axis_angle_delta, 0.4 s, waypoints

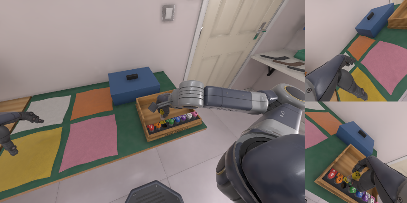R 402 -170 141, 0 0 -100, 100 7 0, 18, tips 15 29 124, 24 62 126, 6 63 125, -10 41 60, -21 40 54. L 420 339 193, 0 -1 -100, -96 29 0, 96, tips 15 12 123, 21 -106 124, 4 -106 125, -13 -107 122, -28 -104 102. Base. Camera 109 -24 557, 66 -21 -72, -31 -95 0

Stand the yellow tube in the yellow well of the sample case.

right position: -1.6 -1.3 -4.0; rotation: -0.41 0.91 0.08 0.3; gripper: 0.3; thumb: 0.0 0.4 -0.1; index: -0.1 -0.2 -0.1; middle: 0.0 -0.3 -0.1; ring: 0.0 0.0 0.0; little: 0.0 0.0 0.0
left position: 0.0 0.0 0.0
base: 0.0 0.0 0.0
